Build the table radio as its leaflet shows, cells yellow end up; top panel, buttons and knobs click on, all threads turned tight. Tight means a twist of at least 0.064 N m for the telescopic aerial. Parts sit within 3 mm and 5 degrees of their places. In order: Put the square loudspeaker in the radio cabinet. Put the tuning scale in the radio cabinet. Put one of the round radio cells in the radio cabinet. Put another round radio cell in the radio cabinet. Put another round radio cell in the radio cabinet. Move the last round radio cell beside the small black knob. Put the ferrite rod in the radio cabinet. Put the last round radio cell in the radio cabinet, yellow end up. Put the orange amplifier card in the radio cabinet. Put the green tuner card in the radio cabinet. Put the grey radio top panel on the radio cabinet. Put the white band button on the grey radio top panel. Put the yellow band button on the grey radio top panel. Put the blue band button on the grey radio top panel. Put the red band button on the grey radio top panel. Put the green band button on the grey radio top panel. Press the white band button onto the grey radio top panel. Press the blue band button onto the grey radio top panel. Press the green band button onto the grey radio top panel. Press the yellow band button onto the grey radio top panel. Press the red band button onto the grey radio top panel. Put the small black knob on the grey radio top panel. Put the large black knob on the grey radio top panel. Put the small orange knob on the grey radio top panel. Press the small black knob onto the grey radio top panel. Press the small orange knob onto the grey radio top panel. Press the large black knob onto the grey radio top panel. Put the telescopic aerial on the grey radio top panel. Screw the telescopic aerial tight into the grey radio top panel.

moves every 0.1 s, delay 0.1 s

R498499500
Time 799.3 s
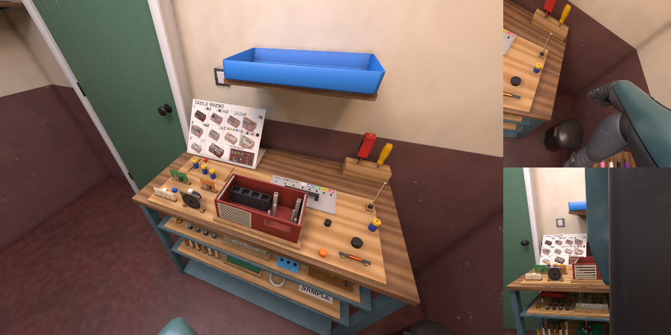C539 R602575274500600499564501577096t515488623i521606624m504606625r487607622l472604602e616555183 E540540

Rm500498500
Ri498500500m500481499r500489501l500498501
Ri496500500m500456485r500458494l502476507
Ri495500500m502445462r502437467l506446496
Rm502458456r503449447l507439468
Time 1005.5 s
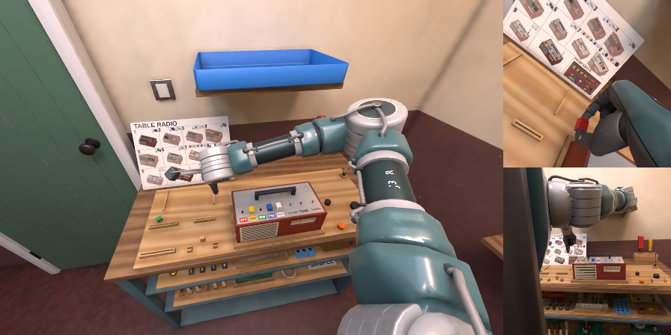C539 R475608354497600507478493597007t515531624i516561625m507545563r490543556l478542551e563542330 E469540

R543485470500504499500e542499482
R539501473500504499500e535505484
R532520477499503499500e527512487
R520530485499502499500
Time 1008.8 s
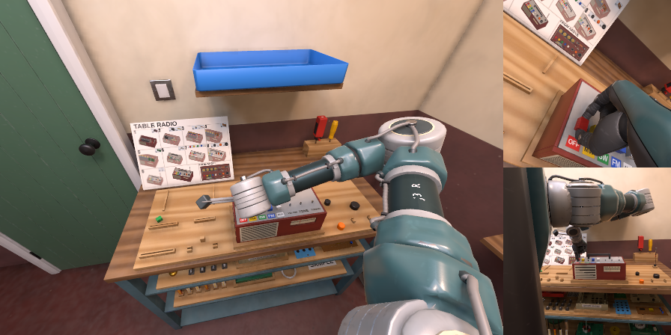C539 R493619342500600506488494599007t515531624i515562625m507545563r490543556l478542551e575549326 E469540

Rt500498500i500501500
Rt500497500i500502500
Ri500502500
hold
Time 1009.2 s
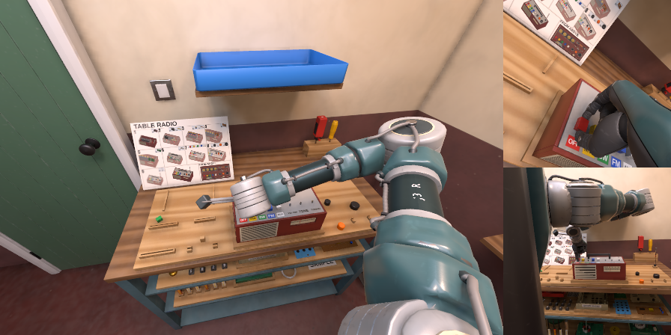C539 R493619342500600506488495599011t515528624i515564625m507545563r490543556l478542551e575549326 E469540

Ri500502500m500499505r500500503l500498504
Rm500499506r500499504l500499503
R499498499m500500506r500498507l501498506
R497488499500496500500m500498504r500499504l501500503
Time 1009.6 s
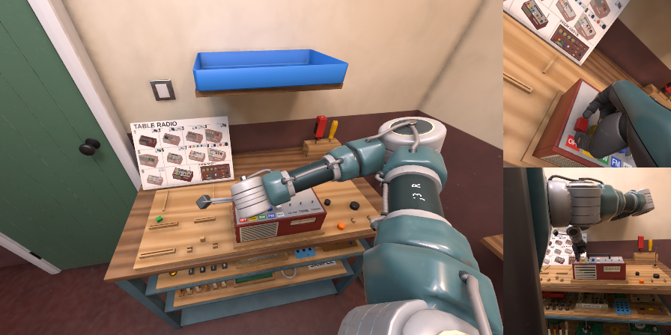C539 R493619342500600505488495599013t515527624i515567625m507544567r490542559l478541554e575549326 E469540

R492478500501491499500t500499500m499498504r500500504l500500503
R476479502501482499500m499499504r500500502l500500502e495487501
R458488504501474498500r500500502
R450501506501469497500r500500502
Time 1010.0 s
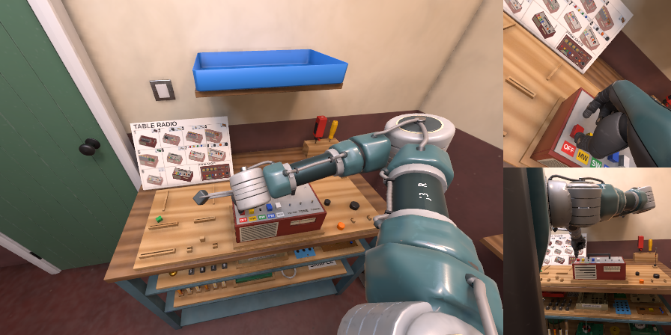C539 R486613343500600506470494595013t514526624i516567626m506542572r490541564l478540558e572545327 E469540

R452512505502467497500m500501501r500500502l500500501
R456516505503467498500m500501501e478502509
R459517504503467498500m500501501r500499501e477502509
R460516504503467499500l501499501e476500508
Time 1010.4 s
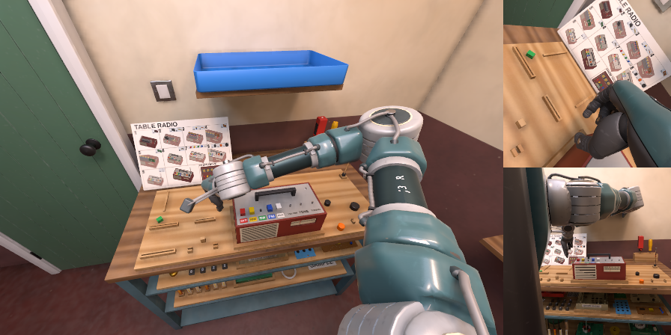C539 R467617345501600509431494572014t514526624i516567626m506543574r490541566l478540559e562545331 E469540

R461516503503467499500
R461517504504466499500
R462516503503467499500
R467514503503472500500
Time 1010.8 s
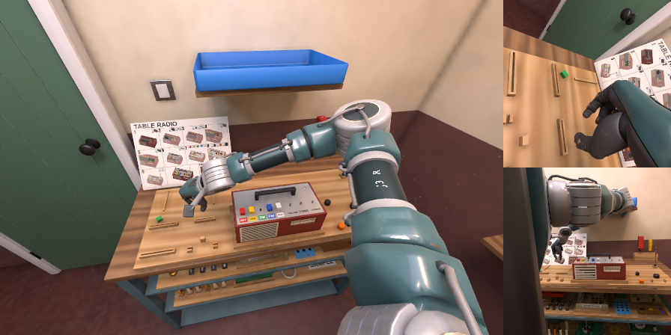C539 R451624347499599513405495531014t514526624i516567626m506543574r490540566l479539560e548543334 E469540

R472510503503477501500e465489502
R476509503503480501500e470497502
R475509503503481501500e479518504
R472511503503480500500e486545506
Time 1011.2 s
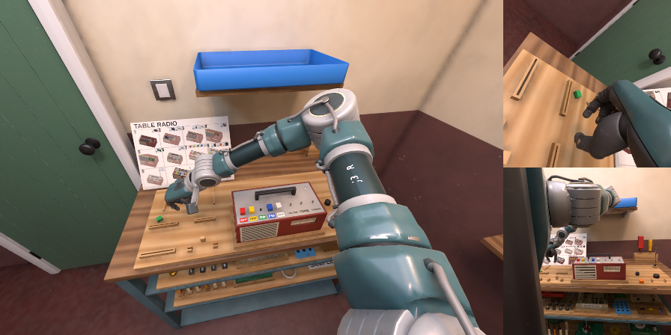C539 R440629349494599515400494499014t514526624i516567626m506543574r490540566l479539560e537543335 E469540

R471514502502478500500
R467515503503476501500e478562500
R460517505503473501500
R461517504503475501500
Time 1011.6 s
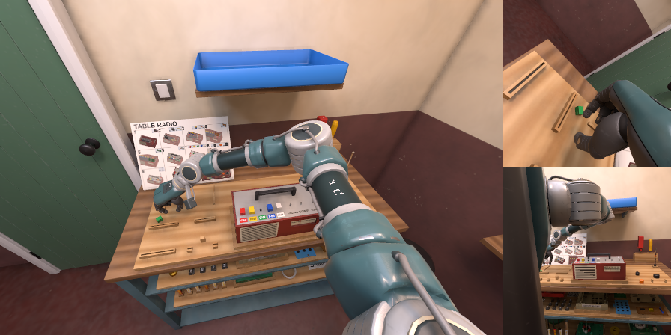C539 R426634351488598515406494467014t514526624i516567626m506543574r490540566l479539560e526566335 E469540

R467513502502481502500
R480508501502490501500
R491504500
R497501500501499500500
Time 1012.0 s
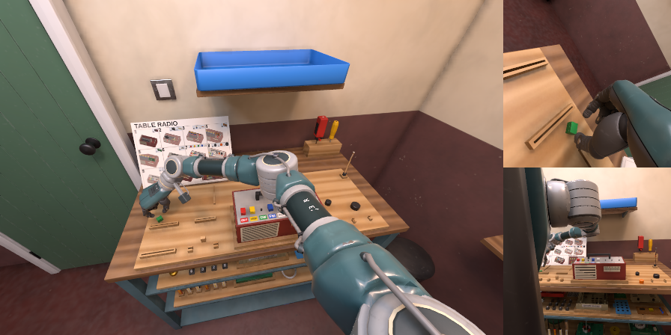C539 R415639352484598513416493447014t514526624i516567626m506543574r490540566l479539560e515574331 E469540

hold
hold
R499500499i499501500
R498508499500500500500t500497500i499503500
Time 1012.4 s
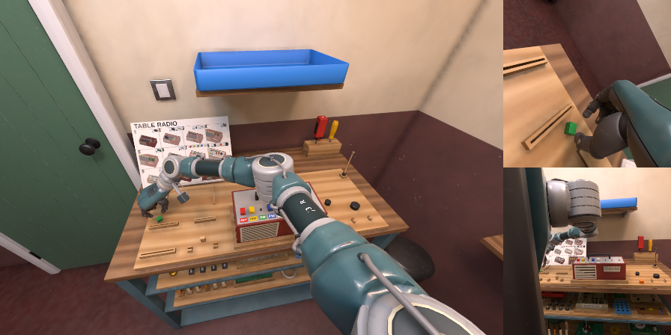C539 R414640352483598514416493446014t514526624i516567626m506543574r490540566l479539560e514574331 E469540

R497517500
R497521500i500502500
R497518500500500500500t501499500
R498512500
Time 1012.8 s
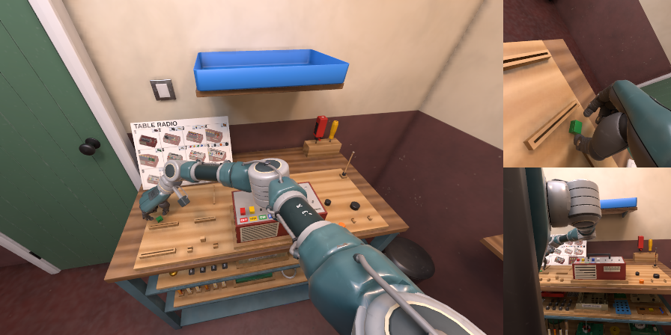C539 R413646353483598513416493446018t514524624i515570626m506543574r490540566l479539560e510579329 E469540

R498506499
R499502499
hold
hold
